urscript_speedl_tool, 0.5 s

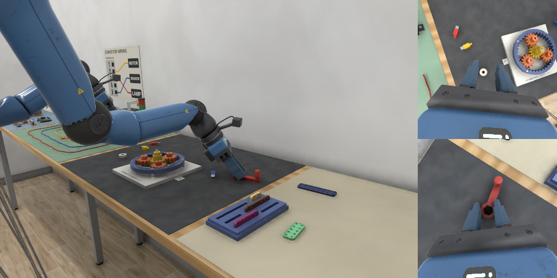R 79 340 861, 57 82 -2, -4 0 -100, 30. L -328 221 1099, 52 84 16, 29 0 -96, 39. Base. Camera 360, -1 26 96, 100 4 0

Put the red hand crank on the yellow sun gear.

speedl(in_tool([0.038, -0.014, -0.127, 0.09, 0.00, -0.14]), a=5) # right
rq_move(255) # right
speedl(in_tool([0.000, 0.000, 0.000, 0.00, 0.00, 0.00]), a=5) # left
rq_move(150) # left
set_base([0.000, 0.000, 0.000])
